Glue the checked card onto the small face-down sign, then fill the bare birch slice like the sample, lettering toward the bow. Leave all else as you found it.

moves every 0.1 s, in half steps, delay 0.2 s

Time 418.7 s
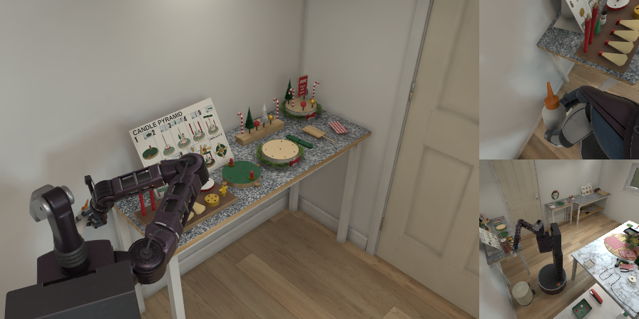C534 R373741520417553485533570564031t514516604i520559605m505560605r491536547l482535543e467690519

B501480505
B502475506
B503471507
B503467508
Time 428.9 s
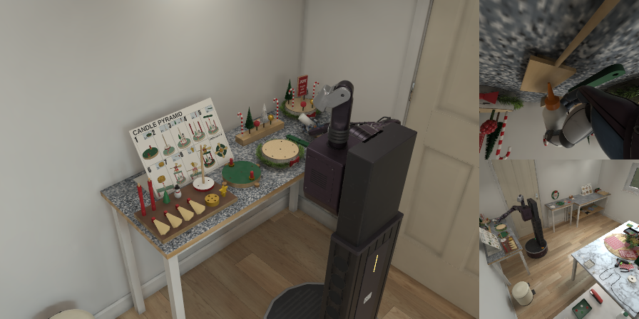C534 R582770725451474583437576486031t513516604i519559605m505560605r491536547l482535543e653732643

R491504507
R489500509
R486498510
R486498512
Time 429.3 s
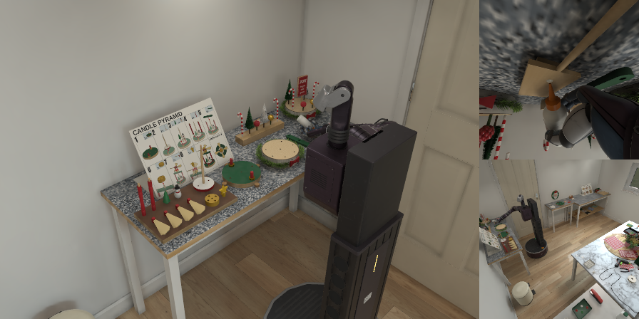C534 R581771727451474583437576486031t513516604i519559605m505560605r491536547l482535543e651733643

R486498512
R486498512
R486498510
R488500511
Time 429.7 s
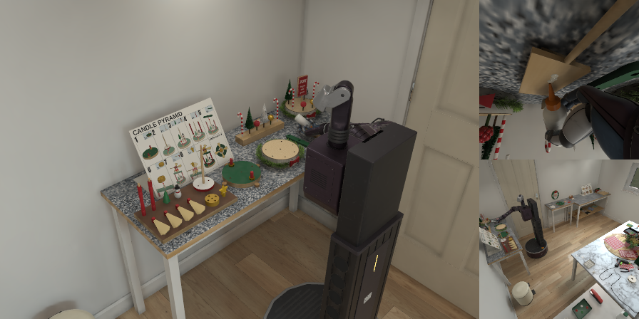C534 R578771730451474583437576486031t513516604i519559605m505560605r491536547l482535543e647734646

R488500511
R486498512t500519496i500491498m500488496
R486498512
R488498513
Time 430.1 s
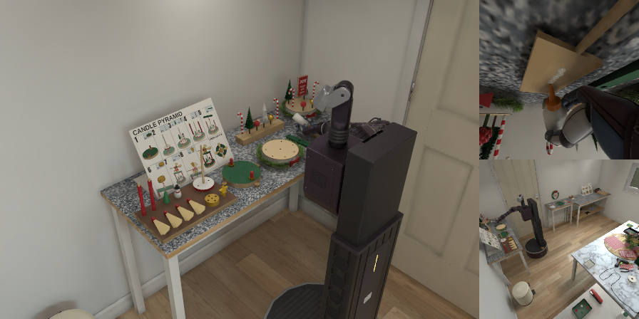C534 R576771732451474583437576486031t513516604i519558605m505560605r491536547l482535543e645735647

R488498511
R486498510
R486498510t501520495
R488498511
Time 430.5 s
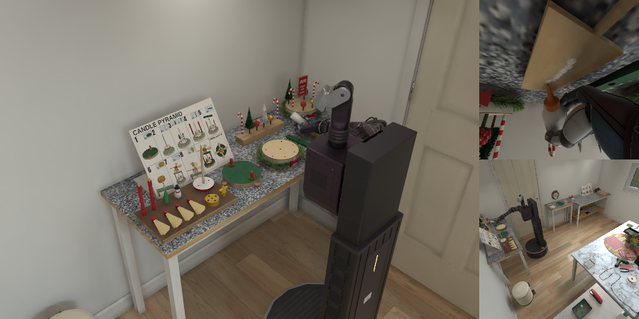C534 R573771735451474583437576486031t512515605i520558605m506560605r491536547l482535543e640735649

R491498507
R493498505
hold
hold
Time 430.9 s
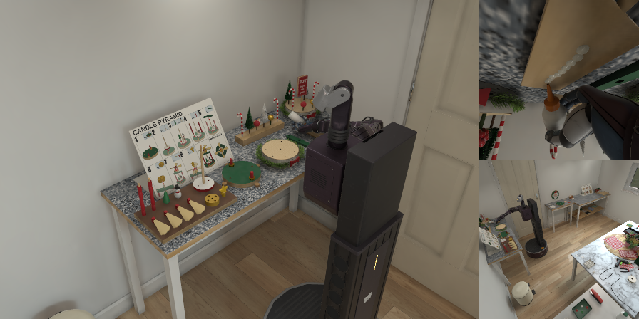C534 R572771737451474583437576486031t512516605i520558605m506560605r491536547l482535543e638735651

Rt502520495
hold
hold
R500488498
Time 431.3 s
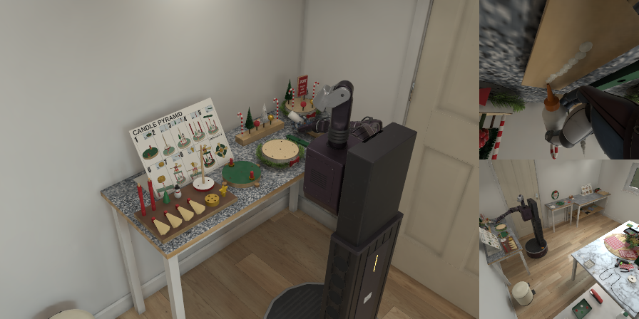C534 R571771737451474583437576486031t512516605i520558605m506560605r491536547l482535543e637735651

R499478496
R489464490502494500500
R474456480502488500500
R456452466504480501500
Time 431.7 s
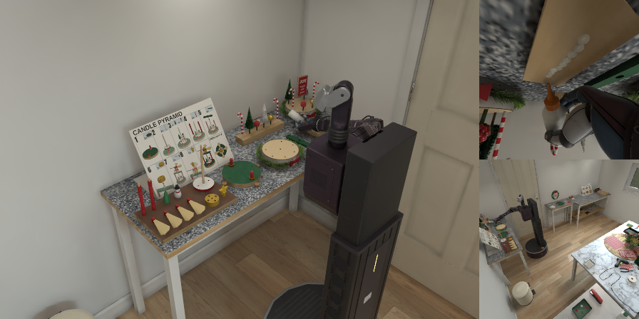C534 R571768737450474582437576485031t513516604i520558605m506560605r491536547l482535543e639733651

R440452453508474499500
R427454442510466499500
R424458435512464500500
R423458429512462498500
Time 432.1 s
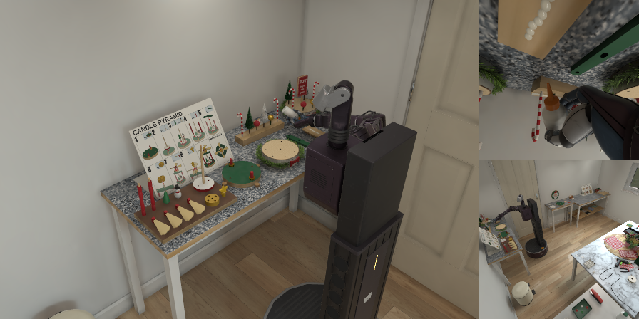C534 R562760730439471574439577480031t513516604i520558605m506560605r491536547l482535543e640729652

R425458427515462496500
R429456426517462496500e486476512
R435458426517464496500e486474512
R440458425519464495500
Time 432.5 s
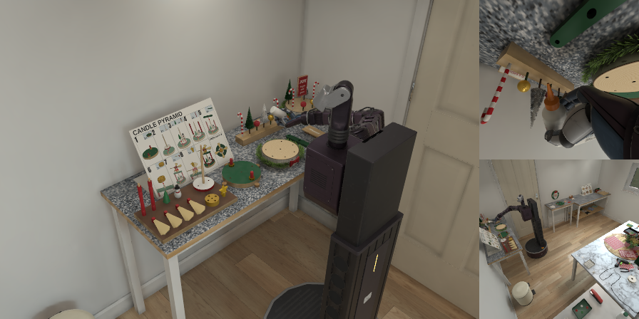C534 R546751716422467553447580472031t513516604i520558605m506560605r491536547l482535543e638726654

R442458423519466495500
R446460422521466493500
R450460420521466493500
R455462419523468491500
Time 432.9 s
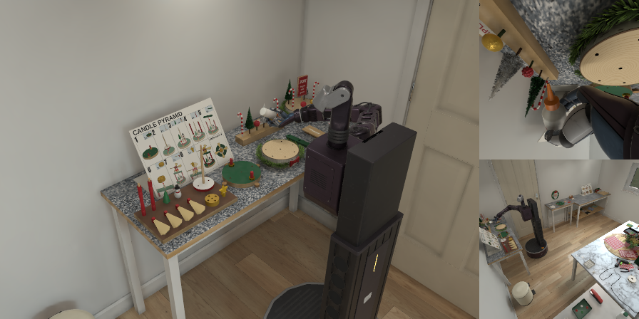C534 R533743700411465529457585471031t513516604i520558605m506560605r491536547l482535543e635721656

R457464419523468491500t502520495i498491498m499488495
R461464420525470491500
R464466422526470489500
R470470423528472490500
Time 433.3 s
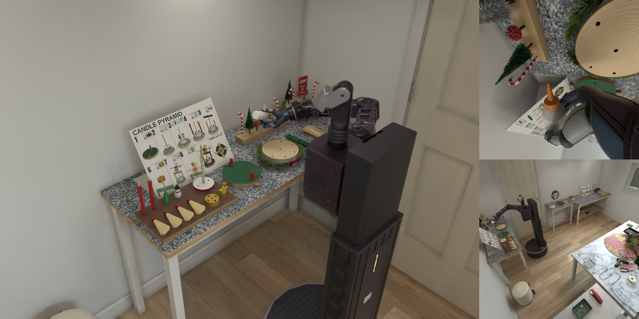C534 R523736682405469500470593478031t514516605i520558605m505559605r491536547l482535543e632714658

R472472423528472490500
R474474424528474490500
R478474428528476488500e477454505
R481478431530478488500e477448503
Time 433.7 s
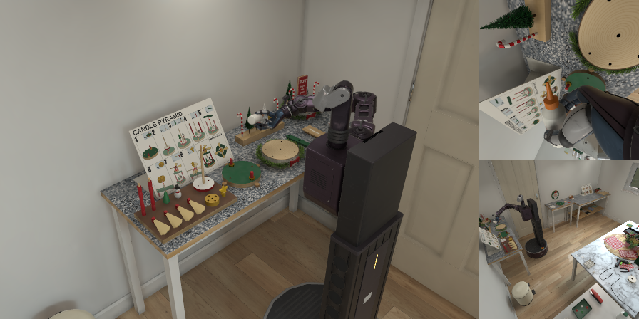C534 R518730667405478477480598491031t514516605i519558605m505559604r491536547l482535543e628708659

R483478431532478486500
R485480433532478486500
R487482436532480486500
R490484438532482486500t499520495m500489496
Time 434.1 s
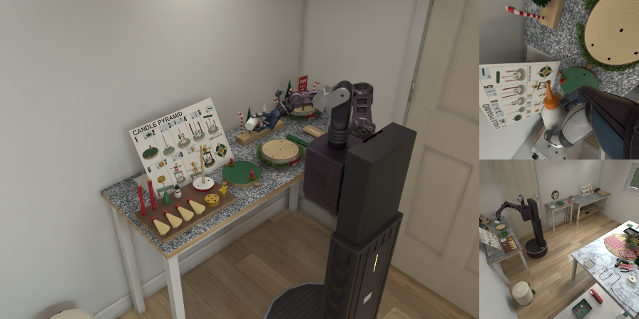C534 R515727655408491461488599508031t514516605i519558605m505559604r491536547l482535543e624700660

R492484440532482486500
R494486445532484484500
R495488449534484485500
R497486451534486485500
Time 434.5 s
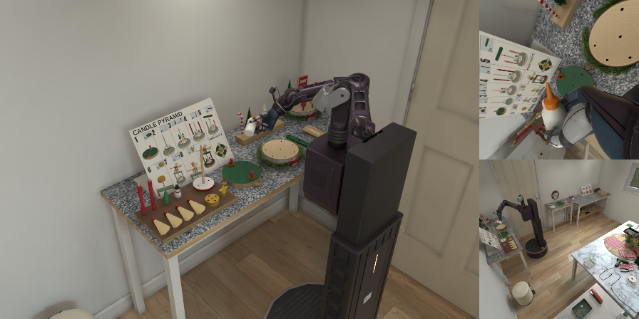C534 R513725641415513449496595531031t513516604i519558605m505559604r491536547l482535543e617687659

R498488453534488485500
R500488458534490485500e469436474
R501488462534492485500e470436470
R503486464534492487500
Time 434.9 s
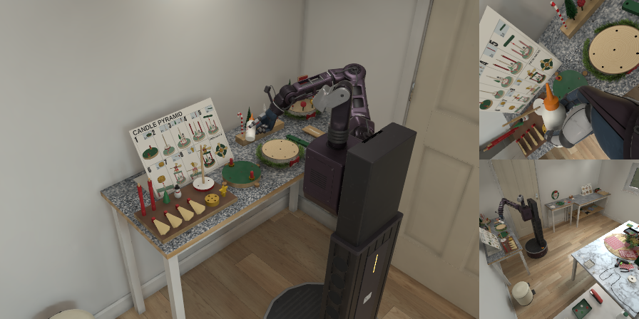C534 R512723633421531448501587550031t513515604i519558605m505559604r491536547l482535543e612679656

R502488470530494488500
R503490478523496491500
R502494484515498494500
hold
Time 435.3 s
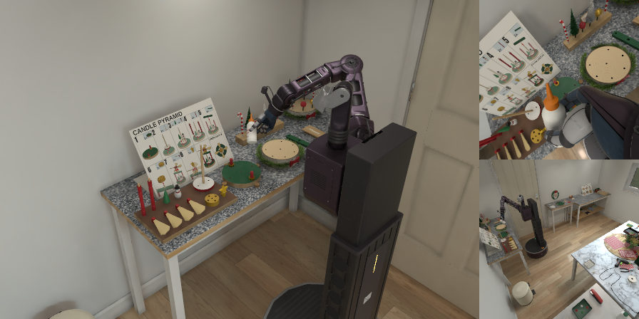C534 R513721627427551454506572569031t513515604i519558605m505559604r491536547l482535543e606666649

R499498496502500498500
hold
hold
hold
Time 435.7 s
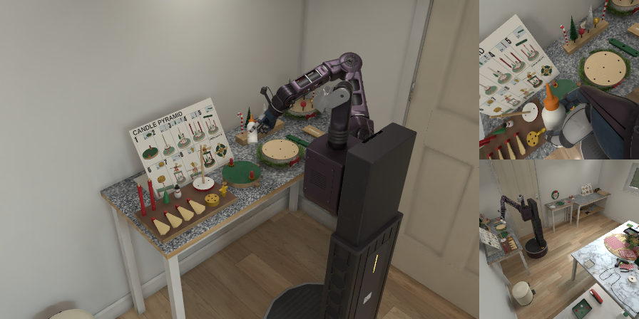C534 R513721626428553455507570571031t513515604i519558605m505559604r491536547l482535543e604664648

B500501500
B500505499
B499510497
B498516496
B498522495
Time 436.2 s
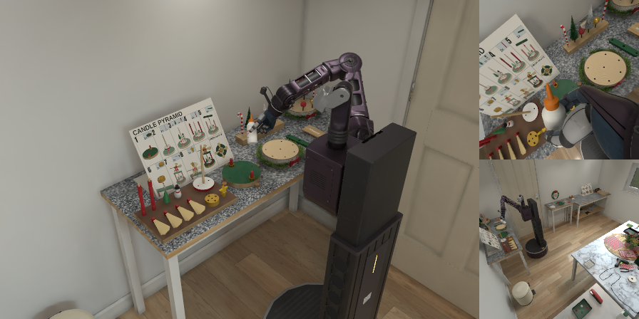C534 R513721626428553455507570571031t513515604i519558605m505559604r491536547l482535543e604664648

R499498496502500500500 B498527493
B498532492
R500500498 B497537491
B497542490
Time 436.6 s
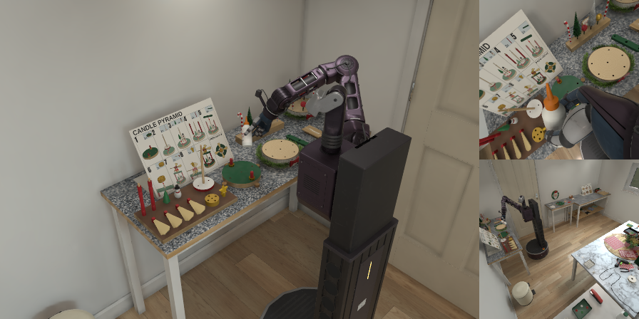C534 R507721620427553457509570571031t513515604i519558605m505559604r491536547l482535543e599664641

B497547488
B496550487
B496554486
B496558486
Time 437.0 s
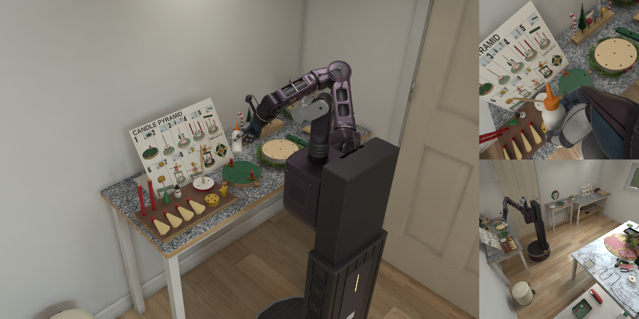C534 R495721607426554460511569571031t513515604i519558605m505559604r491536547l482535543e588664624

B496562485
B495565484
B495568483
B495569482
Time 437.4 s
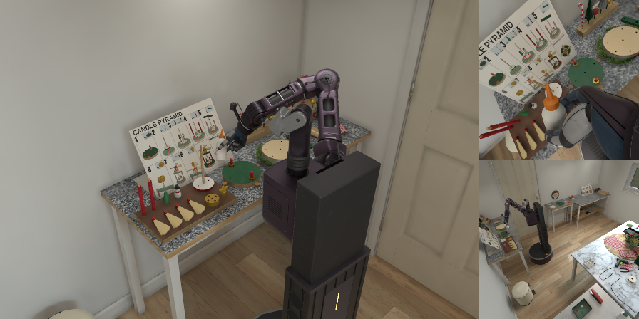C534 R480721592424553463514569570031t513515604i519558605m505559604r491536547l482535543e573664605

B495571482
B495573482
B495575481
B495575481
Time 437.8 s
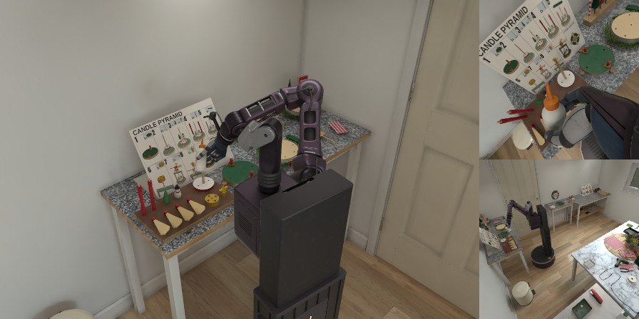C534 R462721576422553467518569570031t513515604i519558605m505559604r491536547l482535543e555664583

B495577481
B495576481
B495575481
B495575481
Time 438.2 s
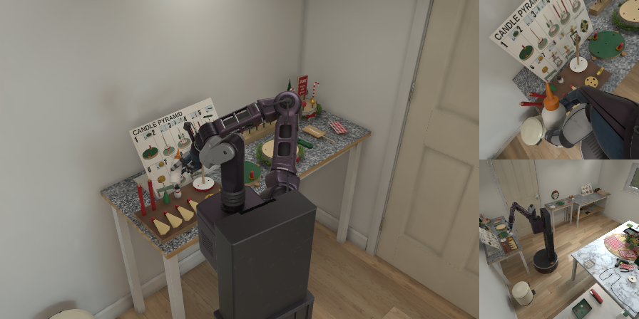C534 R441721560421554472522569569031t513515604i519558605m505559604r491536547l482535543e535664562

B495573482
B495571482
B495568483
B496566484
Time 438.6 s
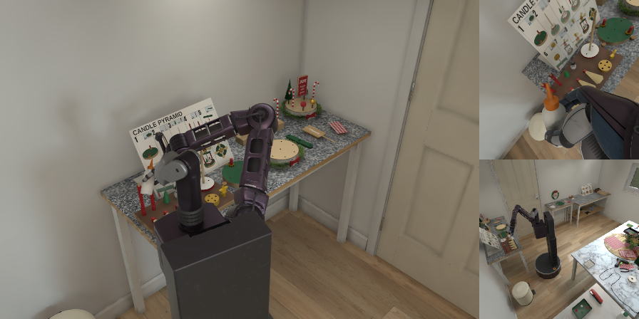C534 R420721545419554476526569567031t513515604i519558605m505559604r491536547l482535543e514664542

B496563484
B496560485
B496558486
B496554487
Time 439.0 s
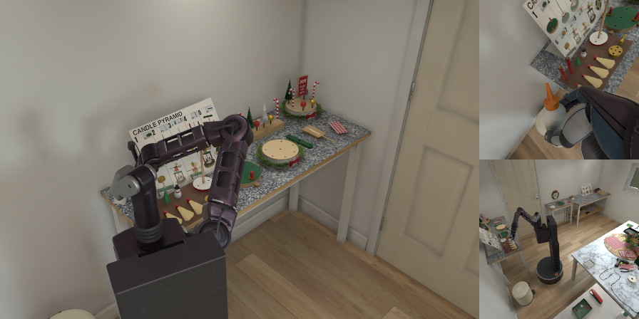C534 R402721534418554480529569566031t513515604i519558605m505559604r491536547l482535543e495664526

B496549487
Rm500490497 B497544488
B497540490
B497536491
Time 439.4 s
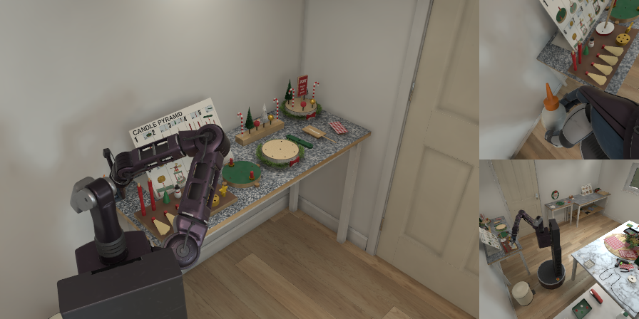C534 R387721525417554483532569565031t513515604i519558605m505559605r491536547l482535543e480664514

B498530493
B498524494
B498519495
B499514496
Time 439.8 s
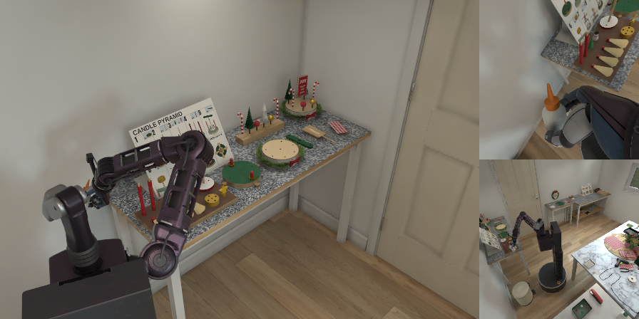C534 R378721520417554485533569564031t512516604i519558605m505559605r491536547l482535543e472664508

B500509498
hold
hold
hold
